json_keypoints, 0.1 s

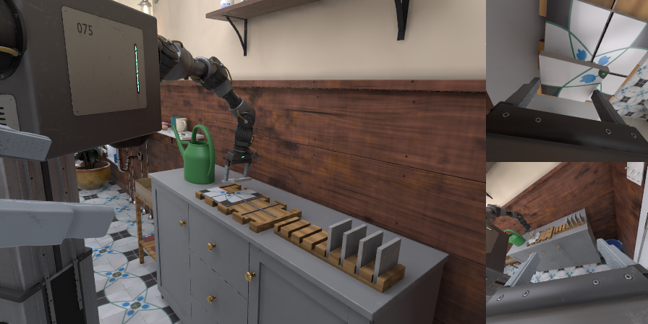R 344 -347 435, 35 87 -34, 86 -44 -26, 110. L 147 785 97, -19 8 -98, -60 -80 5, 99. Base. Camera 536 -524 505, -26 94 -24, 96 27 2
{"right": {"points": [302.0, -452.0, 476.5, 288.0, -318.5, 452.2, 399.4, -376.2, 418.4]}, "left": {"points": [168.9, 774.8, 214.1, 110.8, 737.0, 99.4, 182.6, 832.1, 93.7]}, "base": [0.0, 0.0, 0.000]}

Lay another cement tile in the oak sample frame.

{"right": {"points": [302.3, -452.7, 476.1, 288.3, -319.1, 452.0, 399.7, -376.8, 418.1]}, "left": {"points": [165.4, 780.7, 198.2, 97.7, 756.6, 87.6, 163.8, 843.7, 82.3]}}
